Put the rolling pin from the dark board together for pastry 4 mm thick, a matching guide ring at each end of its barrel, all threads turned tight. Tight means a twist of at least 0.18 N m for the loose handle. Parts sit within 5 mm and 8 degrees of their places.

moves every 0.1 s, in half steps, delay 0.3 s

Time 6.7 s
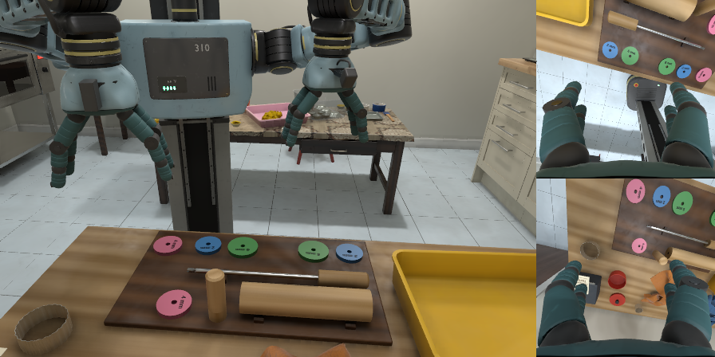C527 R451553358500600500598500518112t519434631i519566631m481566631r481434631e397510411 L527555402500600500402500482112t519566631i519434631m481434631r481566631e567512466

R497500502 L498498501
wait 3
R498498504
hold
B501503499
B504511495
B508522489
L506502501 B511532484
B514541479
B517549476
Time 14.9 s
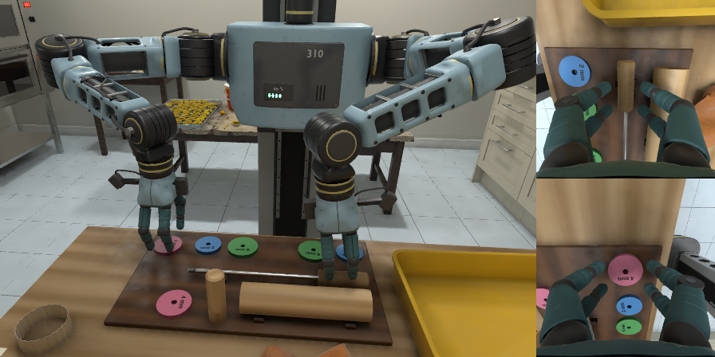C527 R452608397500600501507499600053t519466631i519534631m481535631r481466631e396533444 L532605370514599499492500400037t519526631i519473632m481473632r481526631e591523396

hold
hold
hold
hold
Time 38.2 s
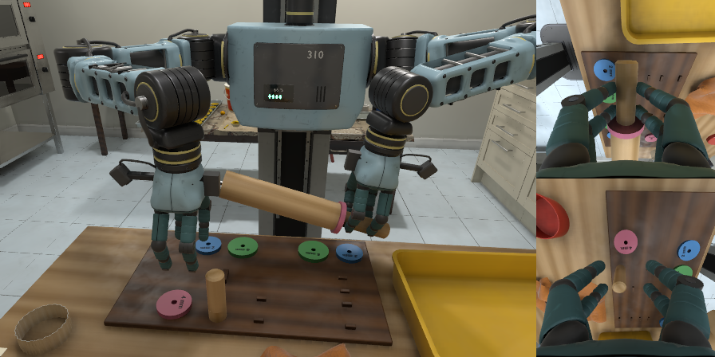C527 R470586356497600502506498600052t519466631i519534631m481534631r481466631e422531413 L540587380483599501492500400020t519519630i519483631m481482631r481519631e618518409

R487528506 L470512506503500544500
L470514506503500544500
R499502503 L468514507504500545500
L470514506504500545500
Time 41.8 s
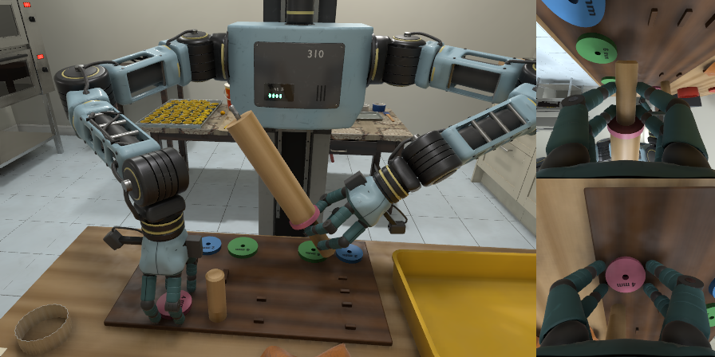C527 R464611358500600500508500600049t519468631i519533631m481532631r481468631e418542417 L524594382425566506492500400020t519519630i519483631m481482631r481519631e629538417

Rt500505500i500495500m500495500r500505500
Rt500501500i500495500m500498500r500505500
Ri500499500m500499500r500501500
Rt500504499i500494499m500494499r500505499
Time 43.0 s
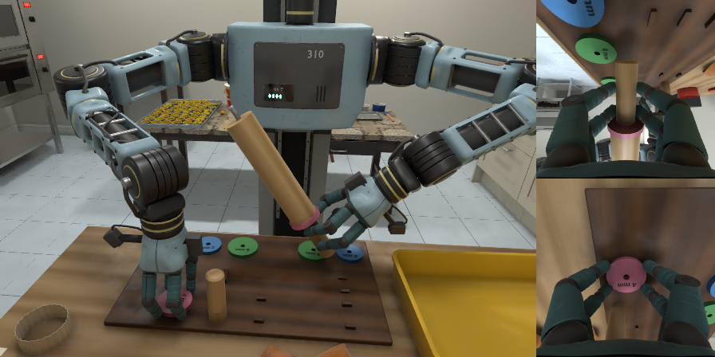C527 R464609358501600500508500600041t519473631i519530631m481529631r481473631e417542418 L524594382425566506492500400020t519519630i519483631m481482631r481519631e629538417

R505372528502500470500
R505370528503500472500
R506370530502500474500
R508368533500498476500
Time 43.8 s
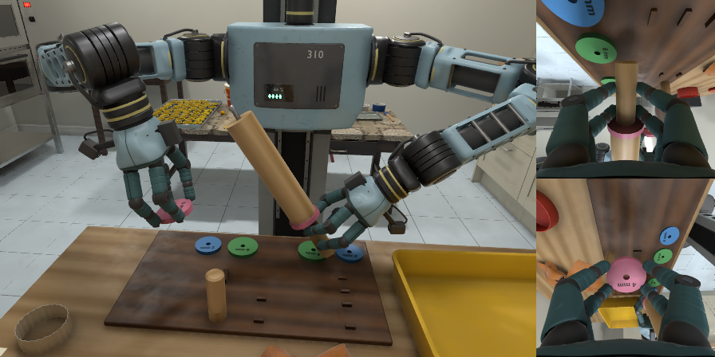C527 R466568366529596500509497600041t519473631i519530631m481529631r481473631e407531427 L524594382425566506492500400020t519519630i519483631m481482631r481519631e629538417

R544384550497500481500
R552392556497500481500
R560408556495500479500
R563426554495502479500
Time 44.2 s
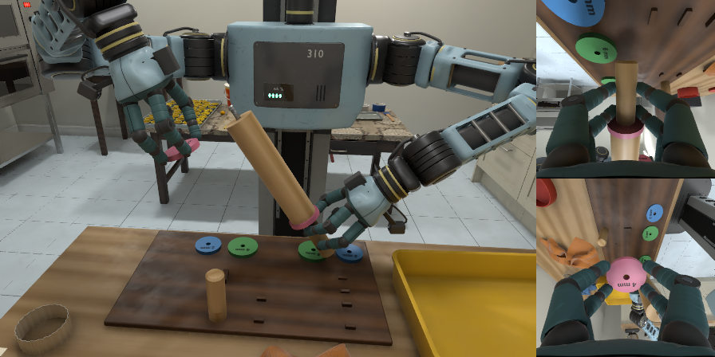C527 R470546372540592499508497600041t519473631i519530631m481529631r481473631e405525429 L524594382425566506492500400020t519519630i519483631m481482631r481519631e629538417

R553446544496502483500
R538464532498502487500
R522480519
hold
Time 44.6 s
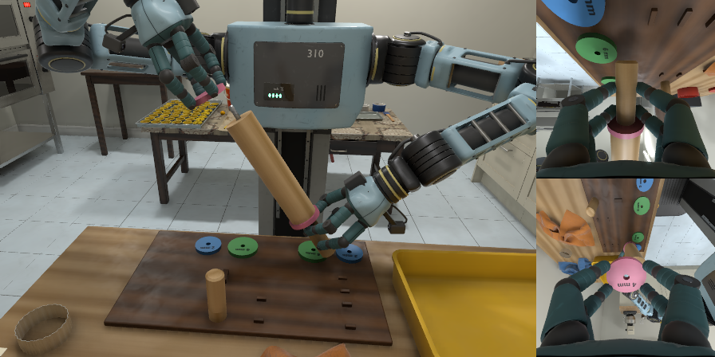C527 R480530381550586496508499600041t519473631i519530631m481529631r481473631e406521430 L524594382425566506492500400020t519519630i519483631m481482631r481519631e629538417

hold
hold
hold
hold
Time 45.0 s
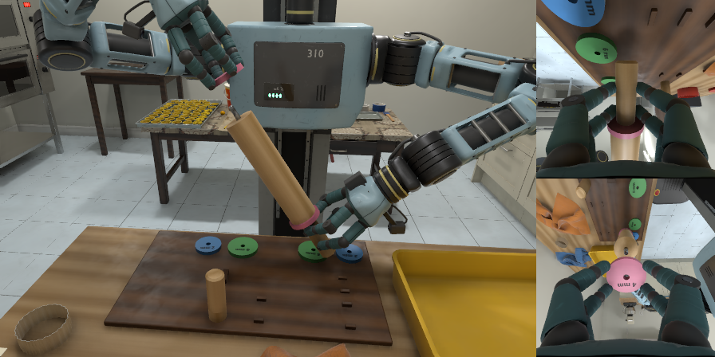C527 R485525385555583495509500600041t519473631i519530631m481529631r481473631e406520430 L524594382425566506492500400020t519519630i519483631m481482631r481519631e629538417

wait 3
R497516502
R494534502e489512512
R494546502e489514512
R497546502e491512511
R504536502e497514502
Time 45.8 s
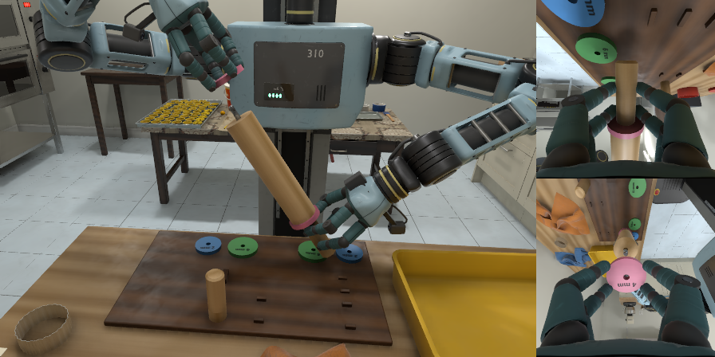C527 R485528385555583495509500600041t519473631i519530631m481529631r481473631e405521431 L524594382425566506492500400020t519519630i519483631m481482631r481519631e629538417

R508528502e501512497
R513522501e501508497
R516522502
R517524503
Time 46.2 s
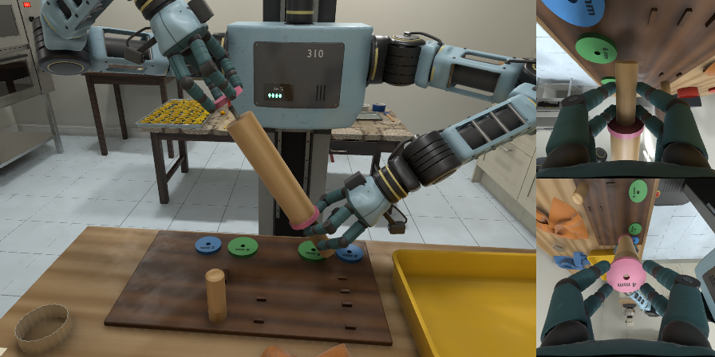C527 R485535385555583495509499600041t519473631i519530631m481529631r481473631e403523433 L524594382425566506492500400020t519519630i519483631m481482631r481519631e629538417

R517524503
R511516502
R506508501
hold
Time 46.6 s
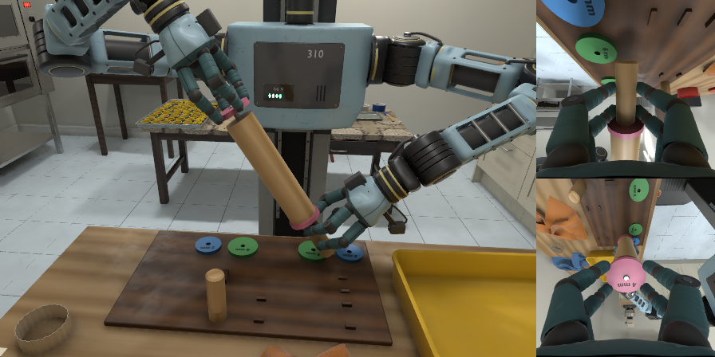C527 R487539385555583495509500600041t519473631i519530631m481529631r481473631e404524432 L524594382425566506492500400020t519519630i519483631m481482631r481519631e629538417

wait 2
Rt500501500i500497500m500497500r500502500
R498494504499500503500t500499500i500499500m500499500r500499500 Lt500474489i500542470r500456466
R491480504500498507500t500498500i500502500m500502500r500498500
R477468501501498512500t500496500i500504500m500504500r500496500
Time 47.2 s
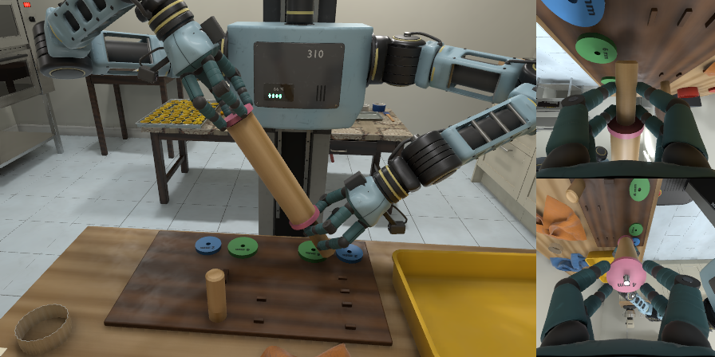C527 R488540384555583495509499600041t519473631i519530631m481529631r481473631e404525432 L524594382425566506492500400020t519519630i519483631m481482631r481519631e629538417

R451464487503498515500i500504500m500504500
R428474469502498518500t500497500i500502500r500496500
R422510449503498522500m500501500
R432550435502500525500i500499500e514500481
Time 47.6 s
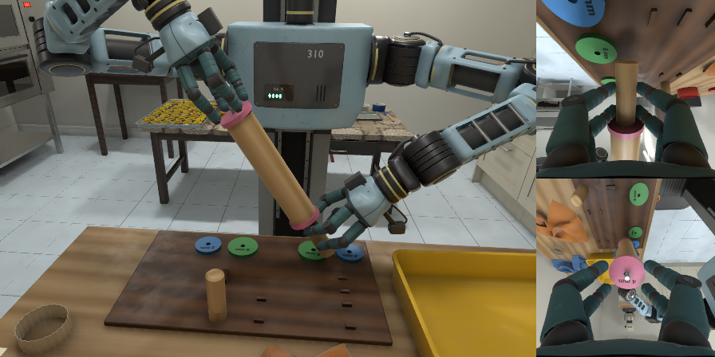C527 R485537384551586496508500600047t519469631i519532631m481531631r481470631e404523431 L524594382425566506492500400020t519519631i519483631m481483631r481519631e629538417

R459586431503500529500
R486606432503502529500
R509618438502502532500
R522622444500502532500
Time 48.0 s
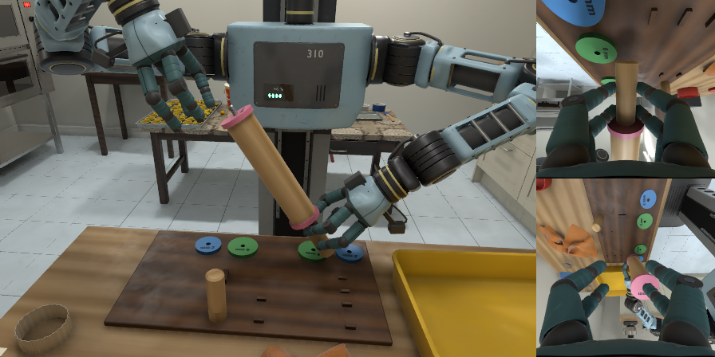C527 R472542373538592499508498600050t519467631i519533631m481533631r481467631e407522428 L524594382425566506492500400020t519519631i519483631m481483631r481519631e629538417

R534622446500500532500e555518446
R540618449500500532500
R542612452500498532500
R541600458498498530500
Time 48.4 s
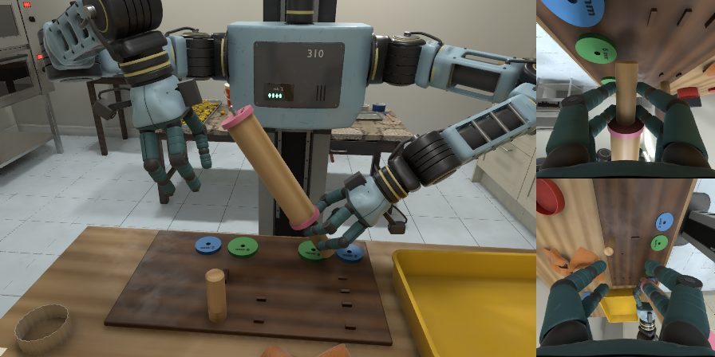C527 R474563363521598500509498600049t519467631i519533631m481533631r481467631e414526419 L524594382425566506492500400020t519519631i519483631m481483631r481519631e629538417

R534578468497498524500
R524554479497498517500
R514530488
hold
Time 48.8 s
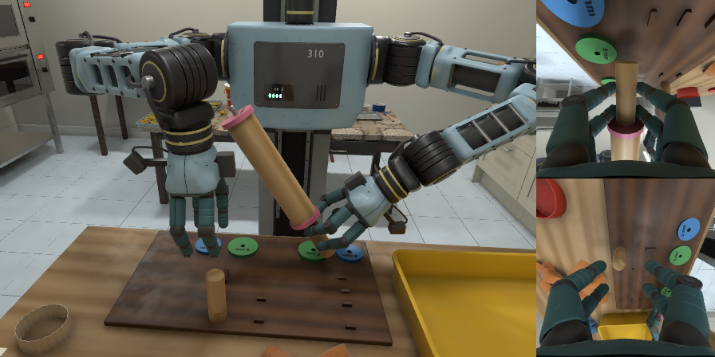C527 R481581355503600501508498600049t519467631i519533631m481533631r481467631e427530410 L524594382425566506492500400020t519519631i519483631m481483631r481519631e629538417

hold
hold
hold
hold
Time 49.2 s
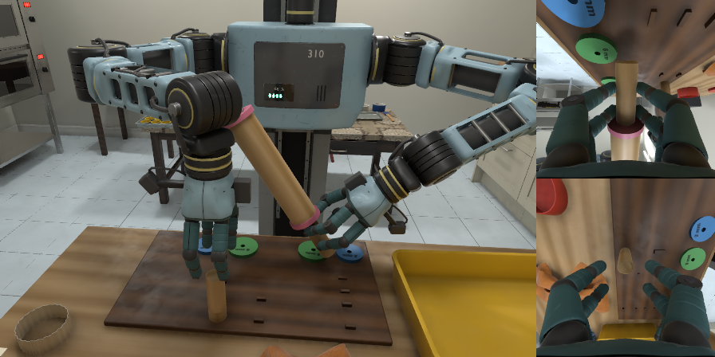C527 R483585353500600500507500600049t519467631i519533631m481533631r481467631e430531409 L524594382425566506492500400020t519519631i519483631m481483631r481519631e629538417

hold
R498516504t500512500i500488500m500488500r500512500
R497534502
R497554502t500511500i500488500m500488500r500512500
R497564502t500503499i500494498m500494498r500506498
R499558503t500502500i500497500m500497500r500503500
R499544503t500503500i500495499m500495499r500505499e503516501
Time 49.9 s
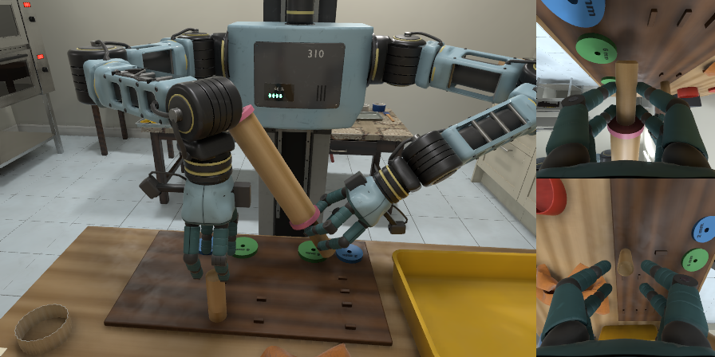C527 R482588353500600500507500600030t519478631i519524631m481524632r481476631e430533409 L524594382425566506492500400020t519519631i519483631m481483631r481519631e629538417

R499524503t500499500i500501500m500501500r500499500e501504502
Rt500503499i500495499m500495499r500504499
Rt500500501i500501500m500501500r500499500
Rt500500501i500501501r500499501
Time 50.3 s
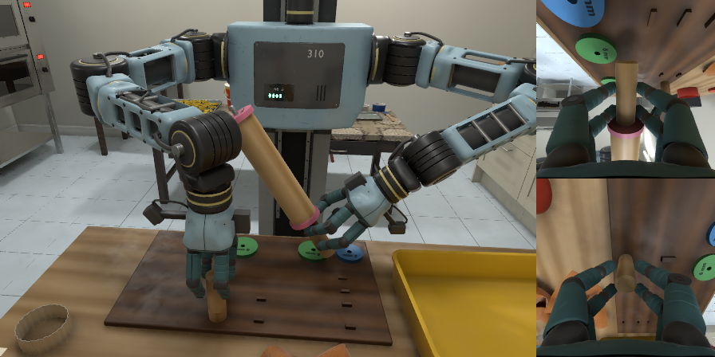C527 R482598353500600500507500600020t519481631i519518631m481518631r481482631e430536409 L524594382425566506492500400020t519519631i519483631m481483631r481519631e629538417

Ri500502501
Rt500506500i500496501m500496501r500503501
Ri500495500m500496501r500505500
Rt500506500i500495500m500496501r500505500
Rt500506500i500494500m500495500r500506500
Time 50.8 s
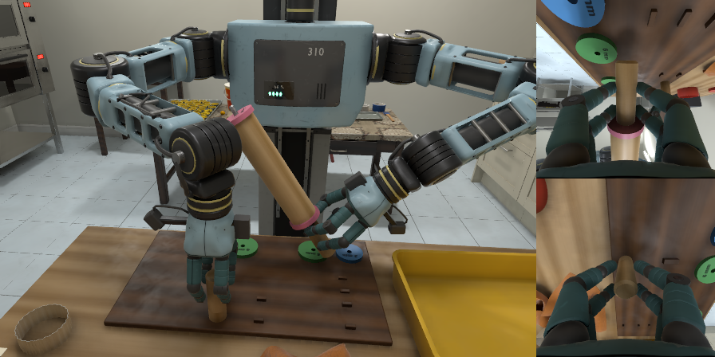C527 R482599353500600500507500600021t519481631i519519631m481518631r481481631e430536409 L524594382425566506492500400020t519519631i519483631m481483631r481519631e628537417

Rt500506500i500495500m500494500r500505500
Rt500506500i500495500m500494500r500505500
Rt500505500i500494500m500494500r500505500
Ri500494500m500499500r500501500
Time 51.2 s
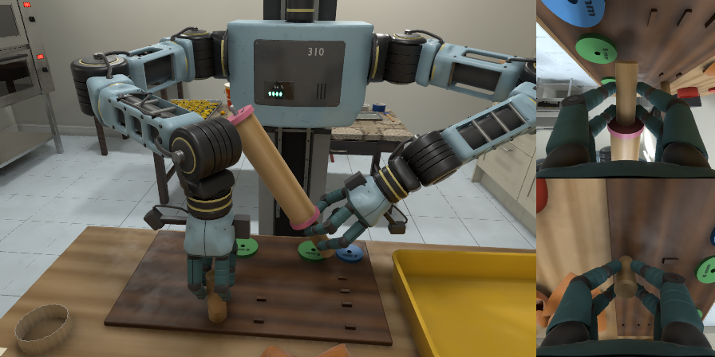C527 R482599353500600500507500600008t519489631i519513631m481514632r481486631e430536409 L524594382425566506492500400020t519519631i519483631m481483631r481519631e628537417

Rt500507497i500490496m500489496r500510496
Rt500519489i500473483m500472483r500528484
Rt499529480i500461468m500459468r500540469
Rt499530478i500459464m500460465r500540466
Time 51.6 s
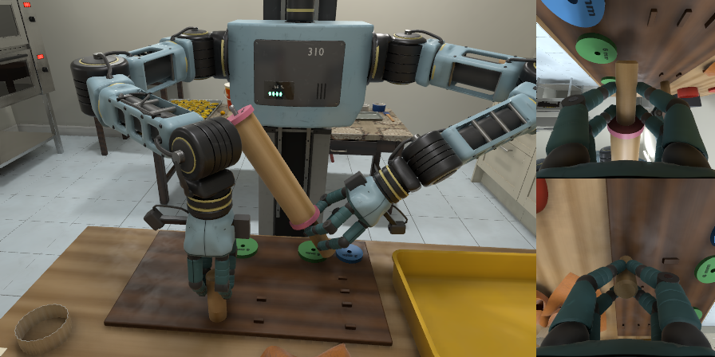C527 R482598353500600500507500600000t519494632i519508632m481510632r481490632e430536409 L524594382425566506492500400020t519519631i519483631m481483631r481519631e628537417

R499496503
R498482504
R497462507499498498500
R494434516497494492500
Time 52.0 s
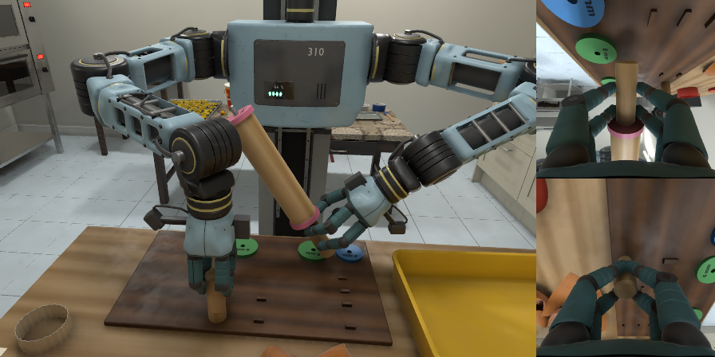C527 R482599353500600500507500600000t520497630i519506631m481504630r481495630e430536409 L524594382425566506492500400020t519519631i519483631m481483631r481519631e628537417

R489412527497490488500
R485392534496486483500
R482382538495482482500
R481378539494482480500e453464534
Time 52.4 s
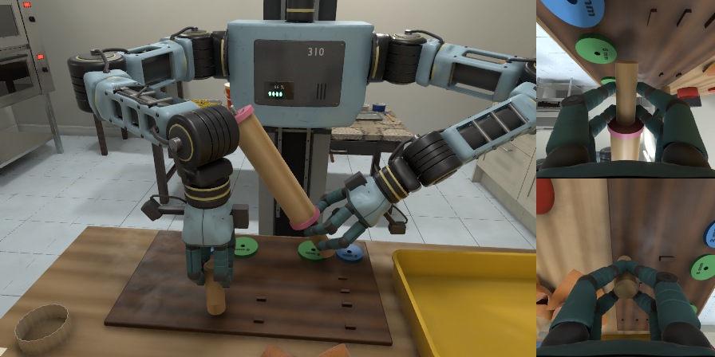C527 R482593354501600499506501600000t520497630i519506631m481504630r481495630e428534410 L524594382425566506492500400020t519519631i519483631m481483631r481519631e628537417

R479376541494480480500e454462539
R479376541494480480500e460464537
R477376542494478480500e464468536
R477376542494478480500
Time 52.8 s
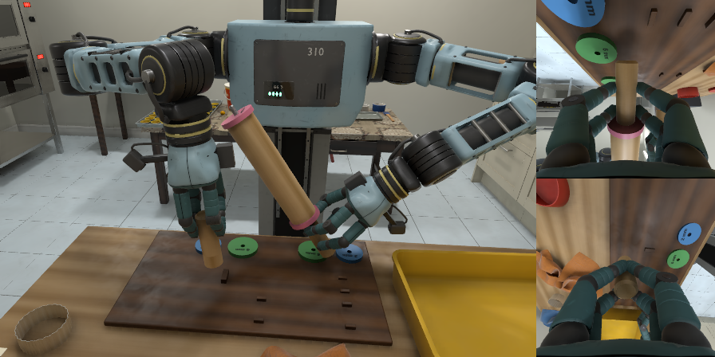C527 R479571360513599496496505600000t520497630i519506631m481504630r481495630e417527417 L524594382425566506492500400020t519519631i519483631m481483631r481519631e628537417

R479378543491476480500
R482380548491476480500
R488382554490474478500
R498386564489472476500e480478531
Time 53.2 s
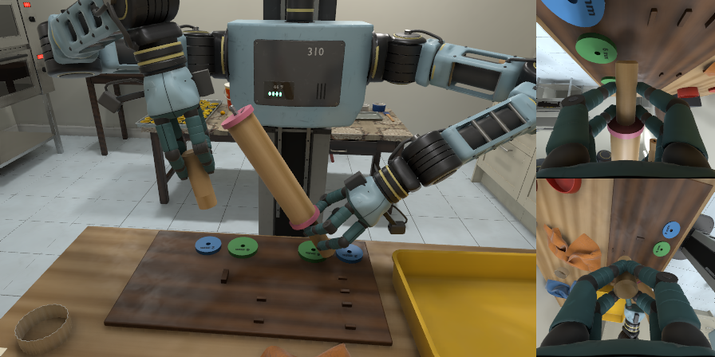C527 R476552366524597494486510598000t520497630i519506631m481504630r481495630e412523422 L524594382425566506492500400020t519519631i519483631m481483631r481519631e628537417

R505394572488470475500 Lt500473488i500542471r500456465
R517408575490472475500
R523426574492474477500
R523446559494480480500
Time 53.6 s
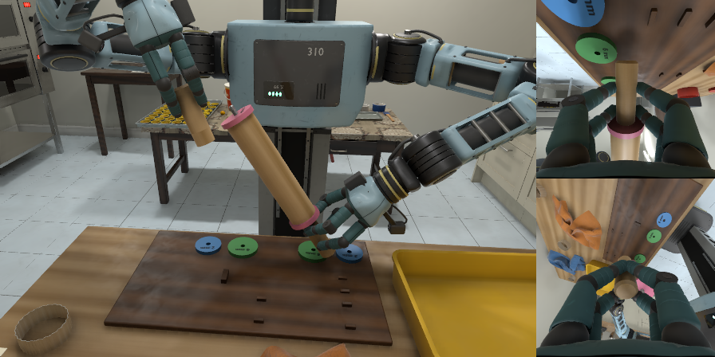C527 R474530376539592492471520594000t520497630i519506631m481504630r481495630e407518429 L524594382425566506492500400020t519519631i519483631m481483631r481519631e628538417

R519464543497486485500
R512480525499492491500
hold
hold
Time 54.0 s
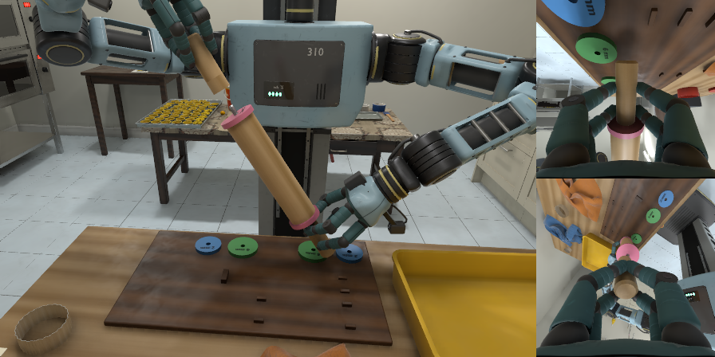C527 R477517387552585494462529588000t520497630i519506631m481504630r481495630e405517432 L524594382425566506492500400020t519519631i519483631m481483631r481519631e628538417

hold
hold
hold
hold
hold
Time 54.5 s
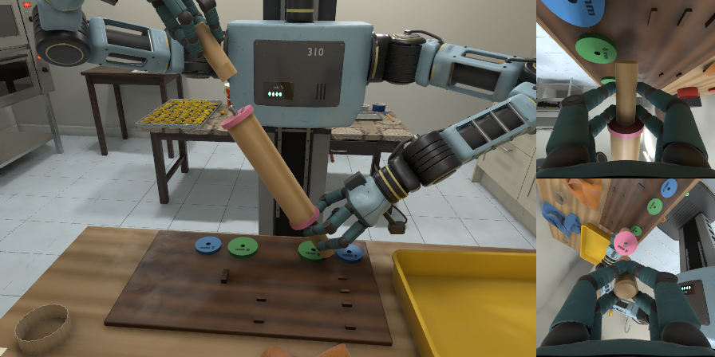C527 R478516389554584495460531587000t520497630i519506631m481504630r481495630e405518432 L524594382425566506492500400020t519519631i519483631m481483631r481519631e628538417

hold
R497516495501498502500
R494532487502498503500
R493542483502498503500
R497542485
R504534492501500502500e497508502
R509526499
R511520502
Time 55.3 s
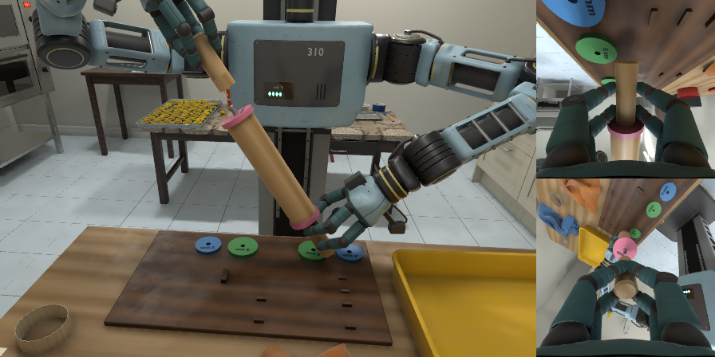C527 R478520387553585497459529586000t520497630i519506631m481504630r481495630e404519432 L524594382425566506492500400020t519519631i519483631m481483631r481519631e628538417

R513518501499500498500
R511516502498500497500
R510514501501508497500
R507508503521540495500
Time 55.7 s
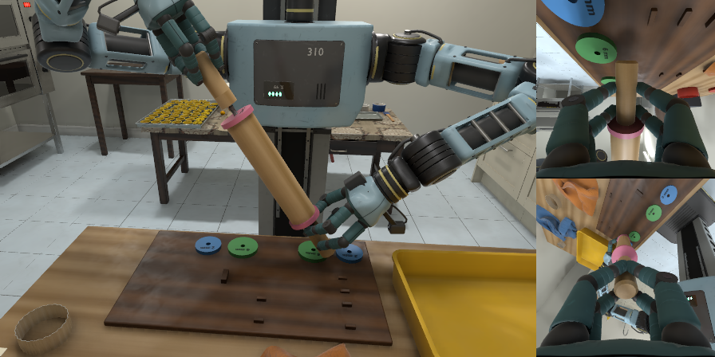C527 R479526386553585497459528587000t520497630i519506631m481504630r481495630e404521432 L524594382425566506492500400020t519519631i519483631m481483631r481519631e628537417

R504502502544574494500
R502500503563600494500e497484509
R502500503570608494500
R502500503572612492500
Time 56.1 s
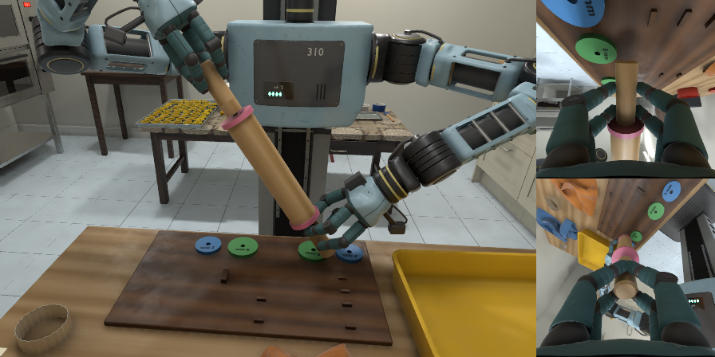C527 R480528386554584495471523593000t520497630i519506631m481504630r481495630e403522433 L524594382425566506492500400020t519519631i519483631m481483631r481519631e628538417

R501502502572612492500
R499502503572612492500
R499502503573612494500e498486508
R502500503573612494500
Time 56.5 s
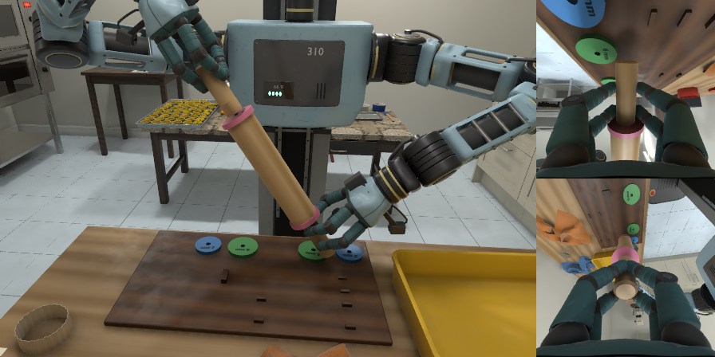C527 R480528386554584495535483592000t520497630i519506631m481504630r481495630e402519435 L524594382425566506492500400020t519519631i519483631m481483631r481519631e628537417

R502500503572612492500
R502500503570612494500
R501502502572612495500e500484507
R501500502573614494500
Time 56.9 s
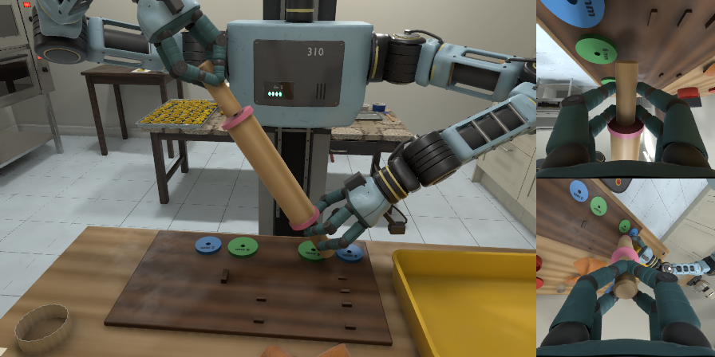C527 R480528386554584496579451536000t520497630i519506631m481504630r481495630e402517436 L524594382425566506492500400020t519519631i519483631m481483631r481519631e628538417

R501500502572614492500
R502500503572614492500
R501502504572612492500e500486507
R501502504572612492500
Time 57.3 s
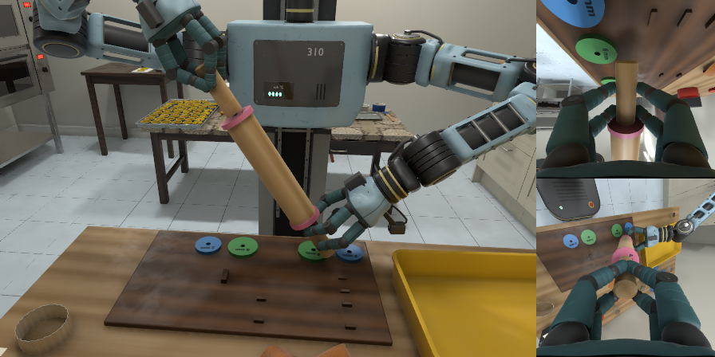C527 R480528386554584496579448467000t520497630i519506631m481504630r481495630e402515437 L524594382425566506492500400020t519519631i519483631m481483631r481519631e628538417

R501502502570612494500
R502500503573612494500
R502500503573612494500e503482508
R502500503573612494500
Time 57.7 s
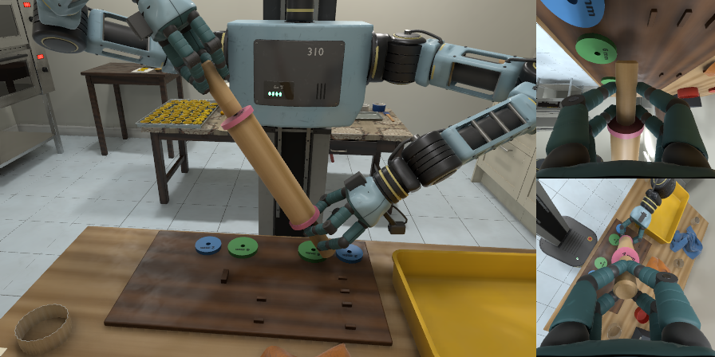C527 R480528386554584495532474409000t520497630i519506631m481504630r481495630e402513439 L524594382425566506492500400020t519519631i519483631m481483631r481519631e628537417

R501500502570612494500
R501500502570612494500
R499502503570614494500e503484508
R501502504573614494500
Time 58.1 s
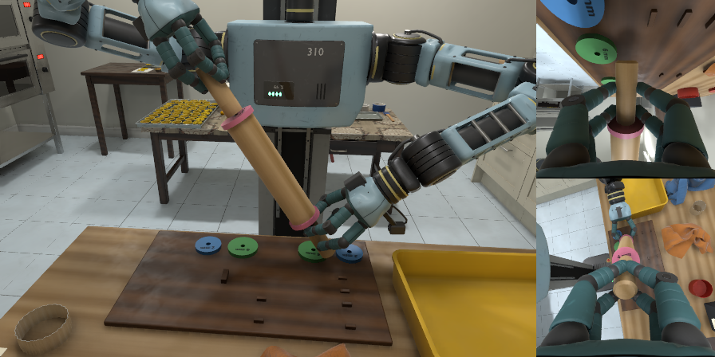C527 R480528386554584496459522412000t520497630i519506631m481504630r481495630e402509441 L524594382425566506492500400020t519519631i519483631m481483631r481519631e628538417

R502500503573612494500
R502500503572612492500
R501500502568606493500t499528480e504482507
R502502503548576496500
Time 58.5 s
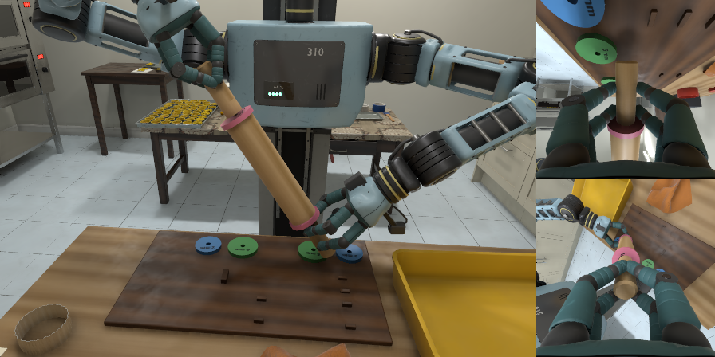C527 R480529386554584495421549463000t520497630i519506631m481504630r481495630e402508442 L524594382425566506492500400020t519519631i519483631m481483631r481519631e628538417

hold
R502500503
hold
hold
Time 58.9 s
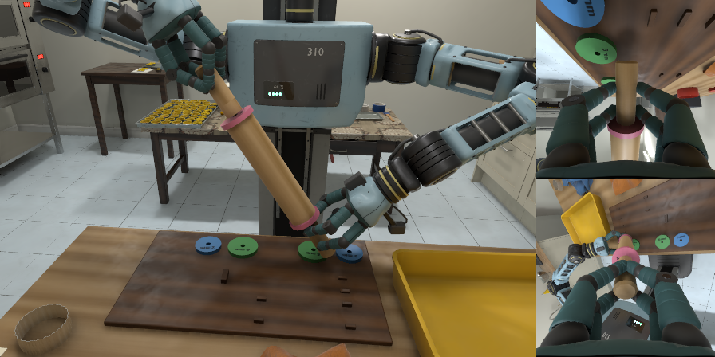C527 R480529386554584495422552535000t520497630i519506631m481504630r481495630e402505444 L524594382425566506492500400020t519519631i519483631m481483631r481519631e628537417

Ri500460465m500462466r500538467
Rt499519487i500469477m500471478r500529478
R502502503t499501497i500492493m500493494r500507494 Li500541472r500456464
Rt499487501i500510500m500511501r500490501
Rt499486501i500512500m500513501r500488501
